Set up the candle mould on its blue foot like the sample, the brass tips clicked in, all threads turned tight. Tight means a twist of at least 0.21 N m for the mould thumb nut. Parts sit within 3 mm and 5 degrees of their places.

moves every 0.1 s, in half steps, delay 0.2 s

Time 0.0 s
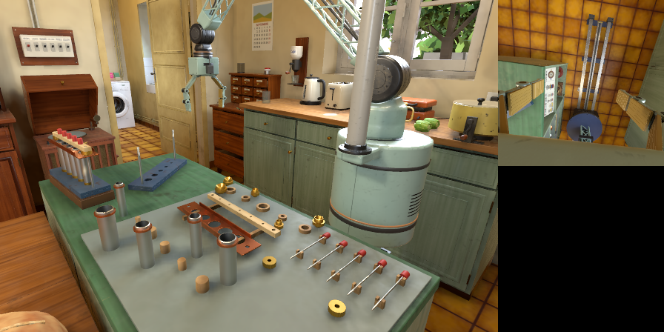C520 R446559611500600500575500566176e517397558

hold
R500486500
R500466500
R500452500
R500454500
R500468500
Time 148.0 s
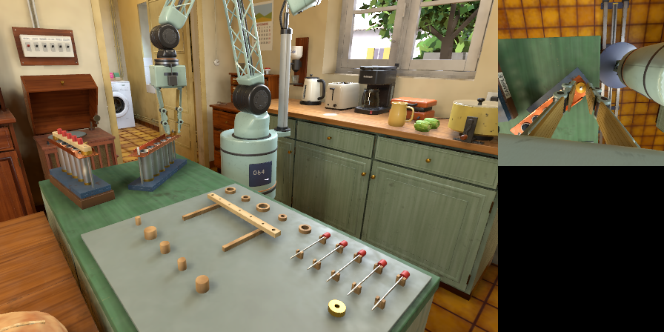C520 R421567542500600500592500540028e476386584

R498500499497582501500
R498500499497582501500
R499500497502580501500
R499500497502580501500
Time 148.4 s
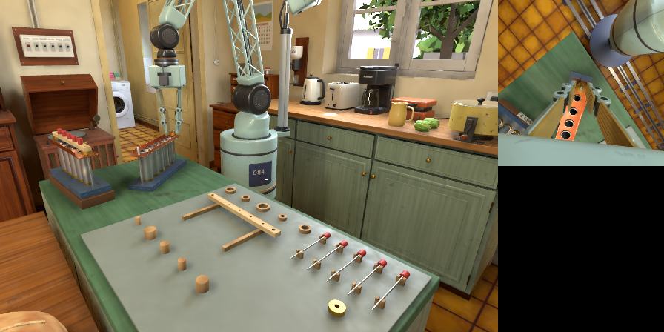C520 R421567542500600499598500480028e476386584

R499500497499576502510
R498500499497548501508
R498500499497518501500
hold
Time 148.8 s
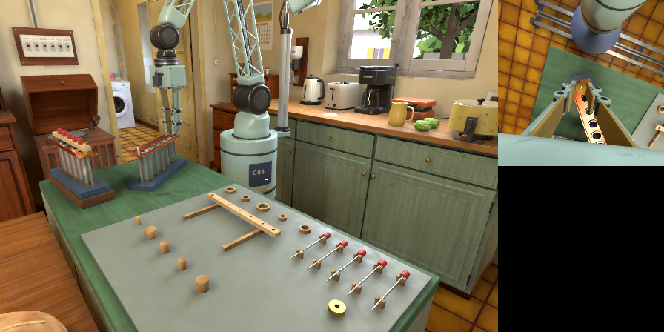C520 R421567542500600501577501436030e475386584

R502500501500494500500
R500500500500466500500
R500498500500436500500
R500496500500420500500
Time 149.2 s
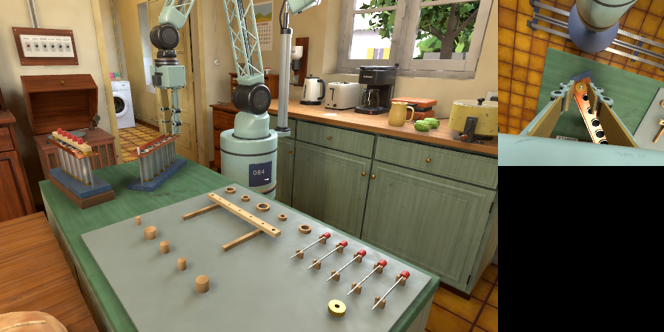C520 R421567542500600500582501442036e476386584

R500498500500418500500
R500500500500418500500
R500500500500418500500
R500500500500420500500
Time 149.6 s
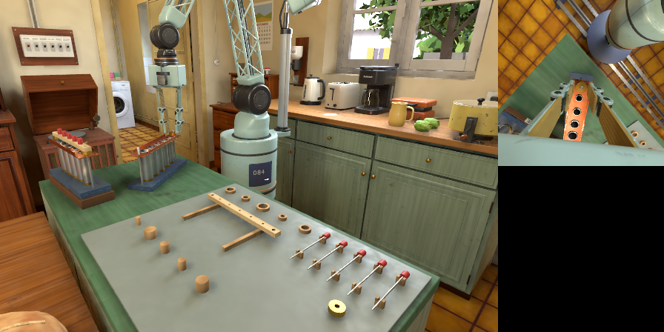C520 R421566542499600500600501498036e476386585

R500500500500418500500
R500500500500418500500
R500500500502420501500
R500500500502420501500
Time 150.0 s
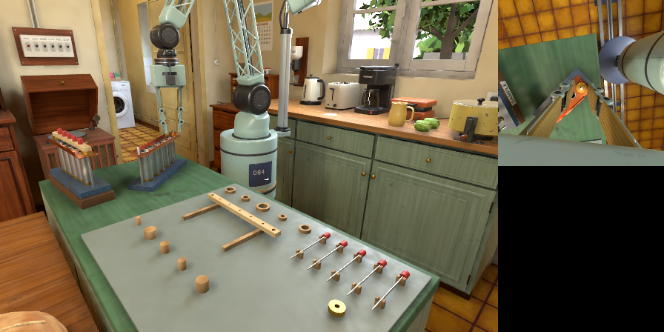C520 R421566542500600499583501556036e476386585

R500500500500420500500
R500500500500420500500
R500500500500420500500
R500500500500418500500
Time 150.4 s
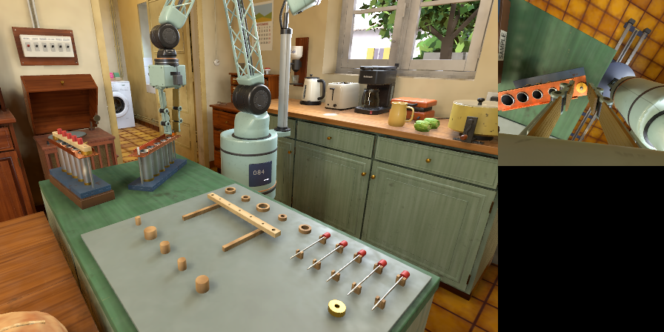C520 R421566542499600500537501593036e476386585

R500500500500420500500
R500500500502420501500
R500500500502420501500
R500500500500418500500
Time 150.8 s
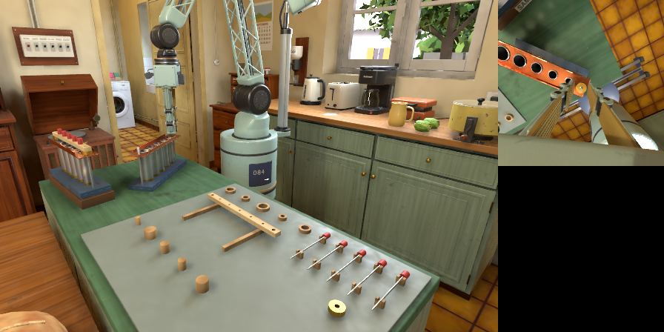C520 R421566542499600500471500596036e476386585

R500500500500418500500
R500500500500420500500
R500500500502420501500
R500500500502420501500
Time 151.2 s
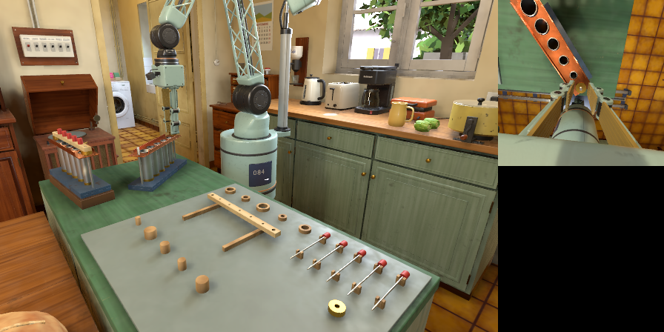C520 R421566542499600500426500568036e476386585

R500500500500418500500
R500500500500418500500
R500500500500420500500
R500500500500420500500
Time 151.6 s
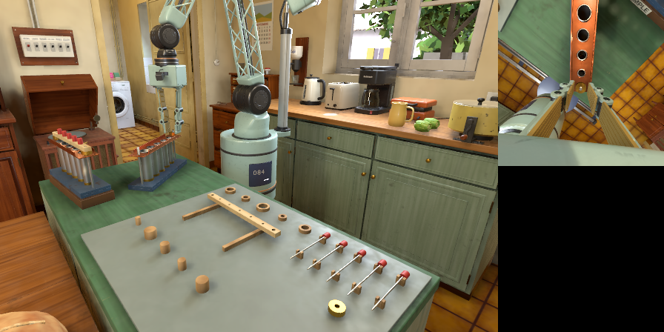C520 R421566542499600500401499514036e476386585

R499500502500420500500
R500500500502420501500
R500500500502418501500
R500500500500418500500
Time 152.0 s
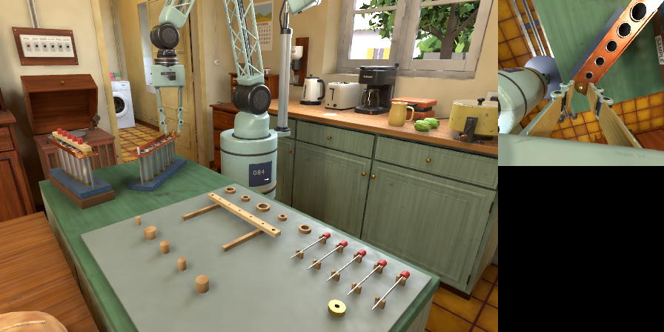C520 R421566542499600500410499456036e476386585

R500500500500420500500
R500500500500420500500
R500500500500420500500
R500500500500418500500
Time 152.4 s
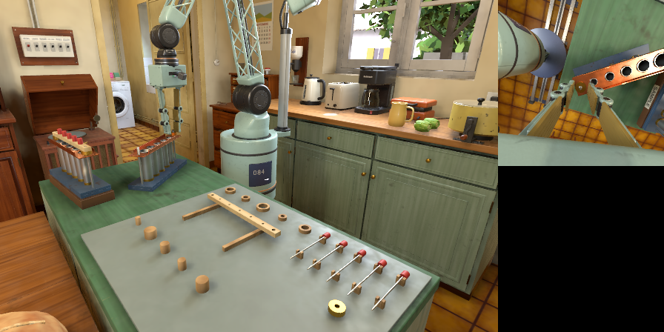C520 R421566542499600500451500413036e476386585

R500502500500418500500
R500502500502418501500
R500502500502420501500
R500502500500426500500
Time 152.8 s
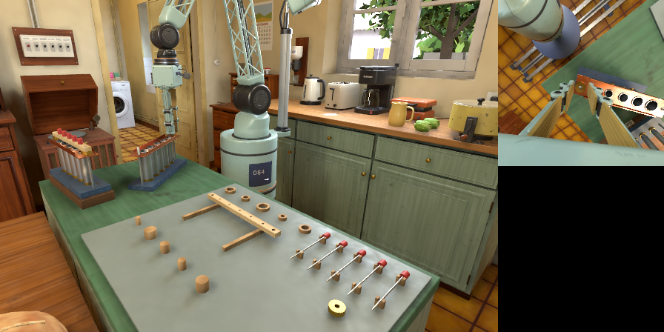C520 R421567542499600500510500400036e476386584

R500502500500452500500
R500500500500482500500
hold
R498500499500502500488
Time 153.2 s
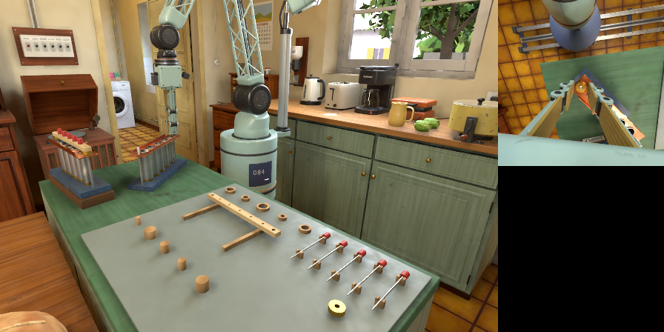C520 R421567542499600500545500411036e476386584

R500500500
R500500500
hold
hold
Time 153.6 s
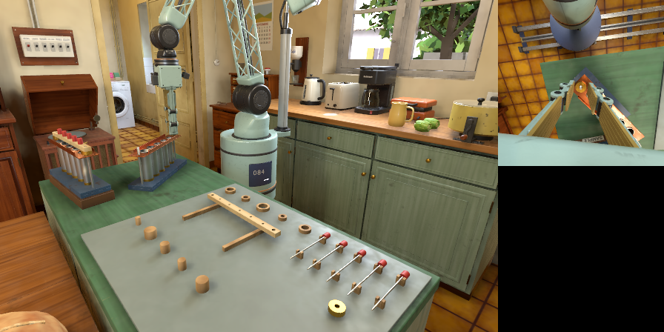C520 R421567542499600500544500410029e476386584

R500500500500500500493
hold
hold
R500500500500534500500
R500500500498568499500
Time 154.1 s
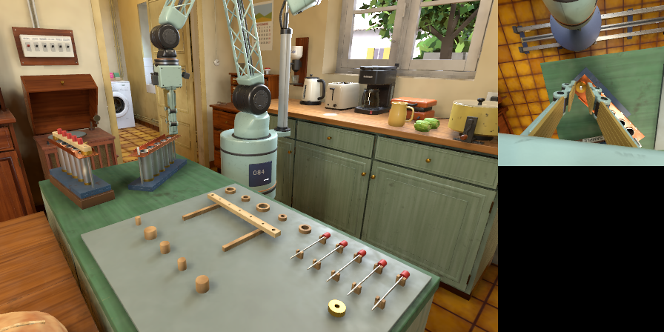C520 R421567542499600500544501410028e476386584

R501500498498584499500
R501500498500584500500
R501500498500584500500
R501500498498584499500
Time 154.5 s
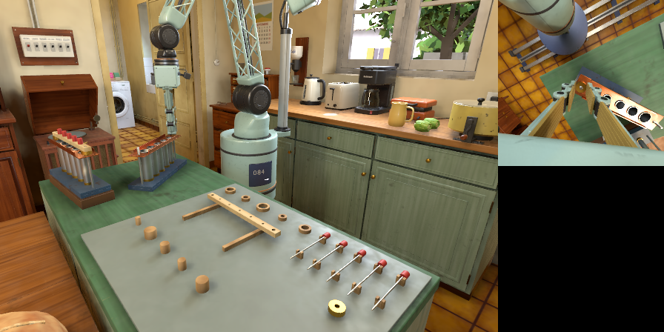C520 R421567542499600500498500400028e476386584

R501500498498584499500
R501500498498584499500
R499500497497586501500
R499500497497584501500
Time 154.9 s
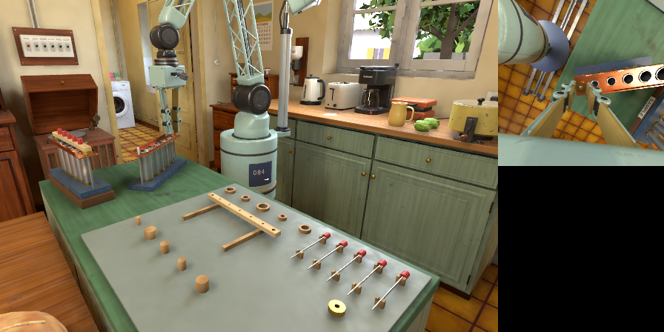C520 R421567542500600501440500420028e475386584

R500500496500584500500
R499500497500584500500
R499500497498584499500
R499500497497584501500
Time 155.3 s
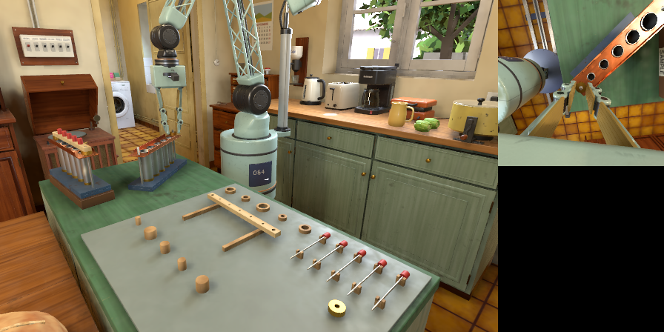C520 R421567542500600501404500471028e476386584

R499500497497584501500
R499500497500584500500
R497500497498584499500
R497500497500584500500
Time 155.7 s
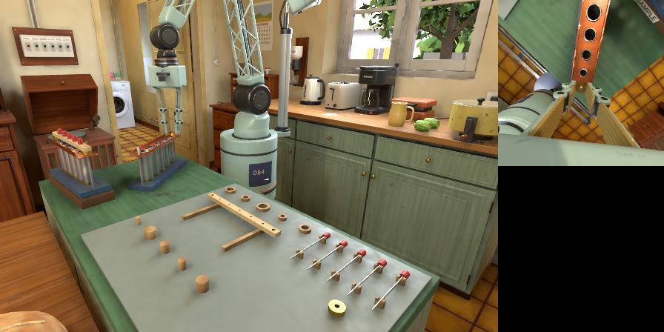C520 R421567542500600500405500532028e475386584

R499500497499584502500
R499500497499584502500
R499500497497586501500
R496500498498586499500
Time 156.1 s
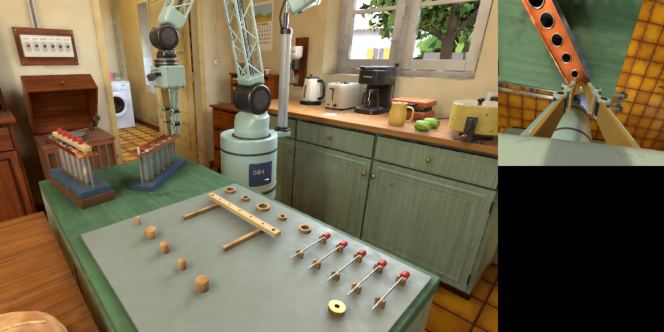C520 R421567542500600501442499581028e475386584

R496500498498584499500
R499500497499584502500
R499500497499584502500
R498500499499584502500
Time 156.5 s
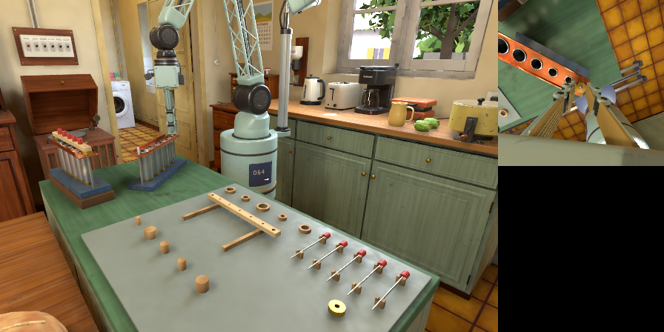C520 R421567542501600500501500600028e475386584

R496500498498584499500
R498500499497584501500
R498500499499584502500
R498500499499584502500
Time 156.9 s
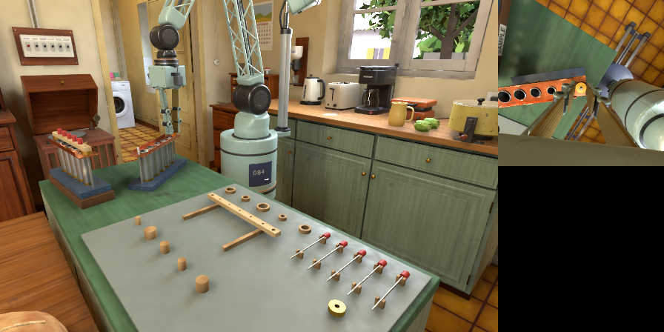C520 R421567542500600501559499581028e475386584

R498500499497584501500
R498500499497584501500
R498500499500584500500
R498500499500584500500
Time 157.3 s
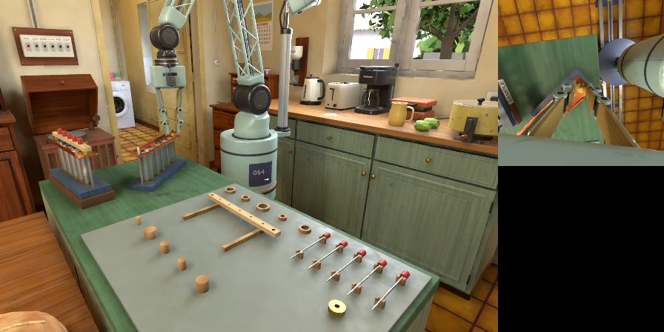C520 R421567542500600500595500531028e475386584

R498500499499584502500
R498500499499584502500
R499500497500586500500
R498500499500566500510
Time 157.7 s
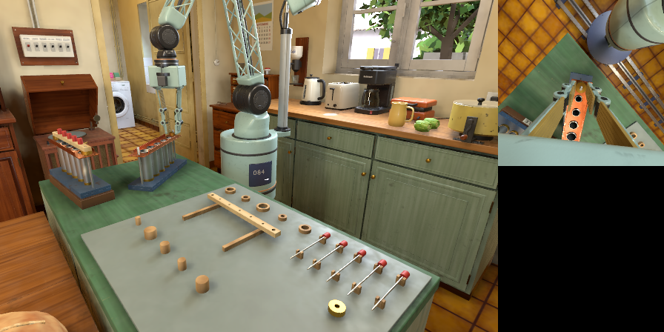C520 R421567542500600500595500469028e475386584

R498500499499532502508
hold
hold
R500500500500480500500
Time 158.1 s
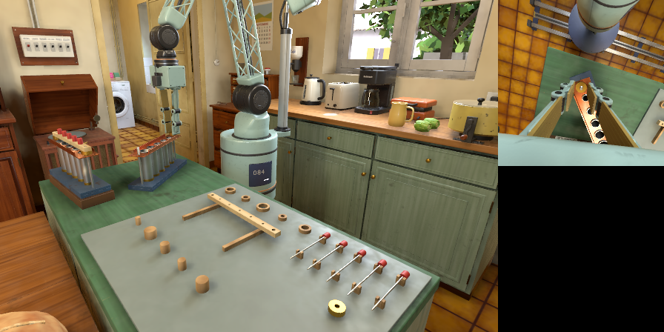C520 R421567542499600500576501436038e475386584

R500498500500446500500
R500496500500422500500
R500496500500416500500
R500498500500416500500
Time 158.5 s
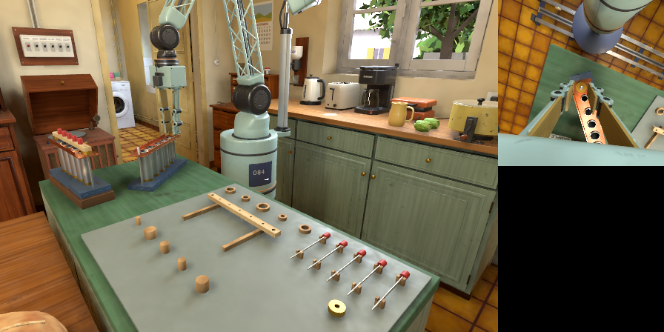C520 R421567542499600500590501457036e476386584

R500502500501416498500
R500502500501416498500
R500504500500416500500
R500502500500424500500
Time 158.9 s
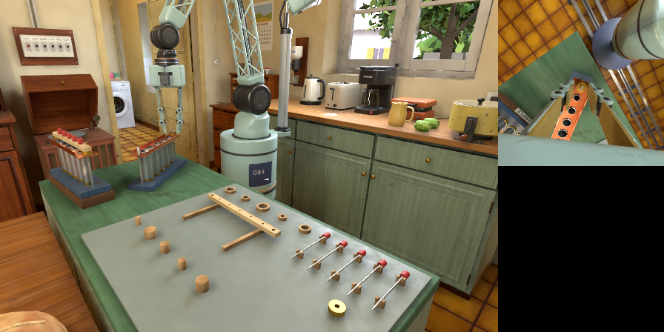C520 R421567542500600500598500518036e475386584

R500502500500454500500
R500500500500484500500
hold
R501502498500502500488
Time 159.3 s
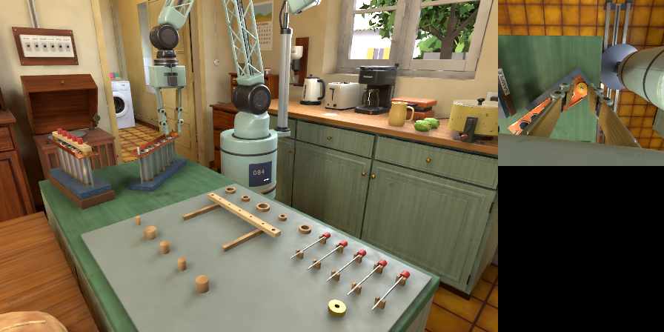C520 R421567542500600500581500559036e475386584

hold
R500500500500500500500
hold
hold
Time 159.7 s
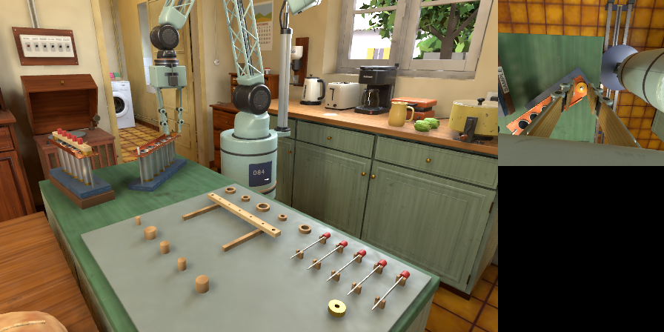C520 R421567542500600500581500559029e475386584

hold
R498500499500500500493
hold
hold
R498500499500534500500
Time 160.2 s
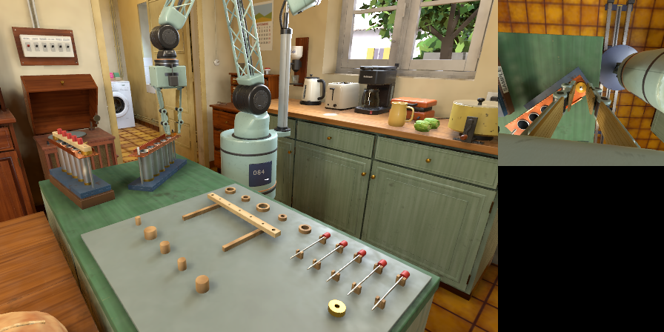C520 R421567542500600500581500559028e475386584

R498500499500568500500
R498500499500582500500
R498500499500582500500
R498500499500584500500
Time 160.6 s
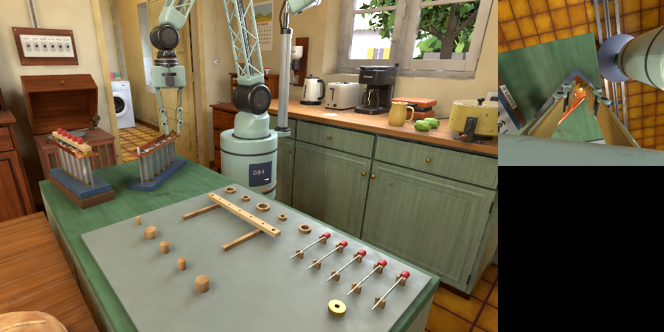C520 R421567542500600500597500524028e475386584

R498500499500582500500
R498500499500582500500
R498500499500582500500
R498500499499572502500
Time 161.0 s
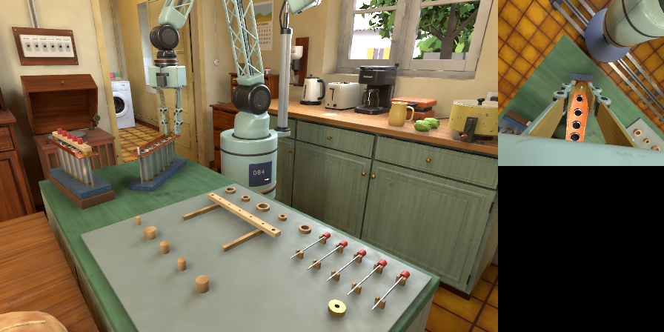C520 R421567542500600500593500464028e475386584

R498500499499542502500
hold
R498500499500502500500
hold
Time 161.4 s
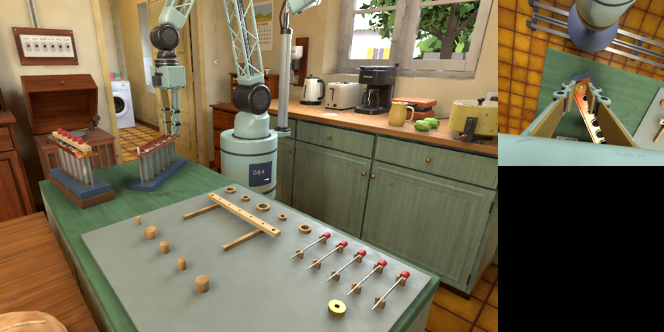C520 R421567542500600500576500434028e475386584

hold
R498500499500498500510
R498500499500498500508
hold
hold
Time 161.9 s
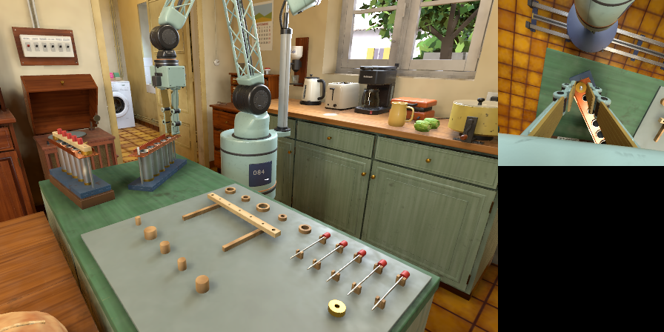C520 R421567542500600500575500434029e475386584

hold
hold
R502474501
R505452493500496500513
R524446462500478500500
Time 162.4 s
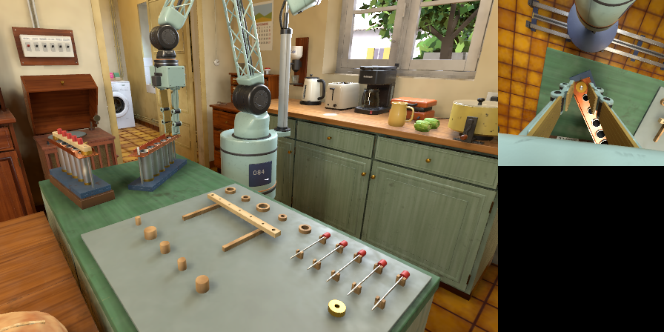C520 R421567542500600500576500435037e477386585

R542462424500460500500
R556478406500448500500
R560490402499444497500
R562498398497442497500
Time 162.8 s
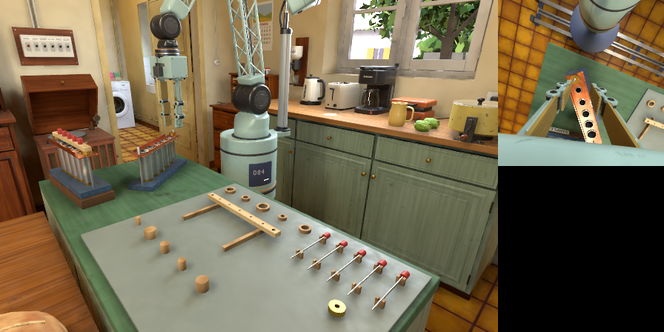C520 R427557532498600501587502450050e485385586

R563498394497440497500
R568498392498438495500
R569502386496436494500
R570502384496434494500
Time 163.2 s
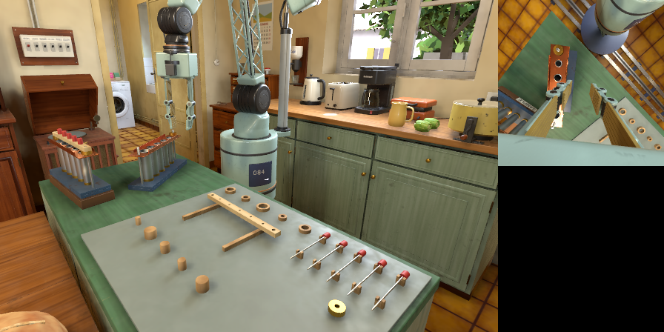C520 R440556510497600502600503491050e485386576

R572504383496432494500
R574506379496432494500
R573508381494432493500
R572510383496432494500
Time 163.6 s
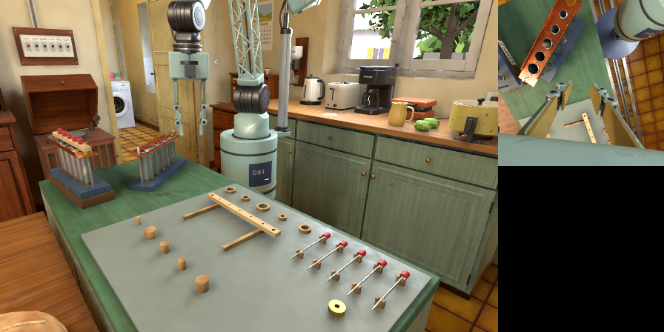C520 R454556486497600502592502538050e487389561

R572512383496432494500
R573514381496434494500
R571516380496434494500
R571518380495434496500
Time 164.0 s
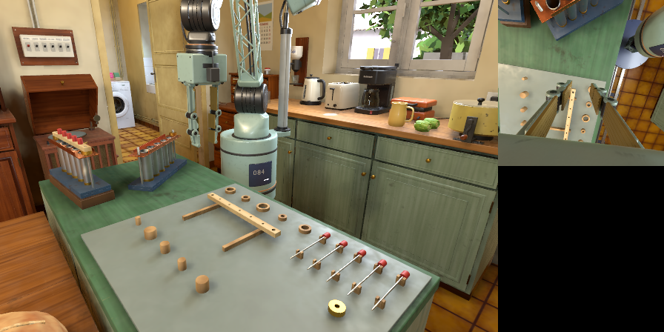C520 R471558458498600502559499581050e490395543

R572520383495432496500
R572522383495432496500
R570524382495434496500
R570526382495434496500
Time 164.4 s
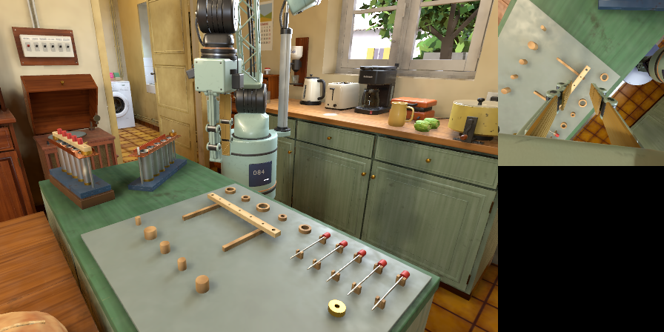C520 R484561437499600502520498598050e495404524

R570526384495434496500
R573530381495434496500
R572532383494434498500
R572534383494434498500
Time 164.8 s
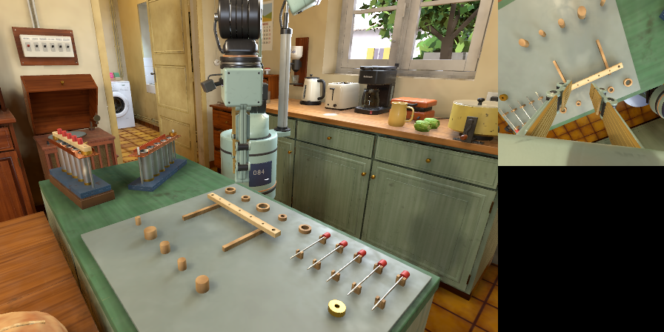C520 R498566412499600502473497596050e501416505

R570534384494436498500
R570536384494436498500
R570540384494434498500
R569540386494434498500
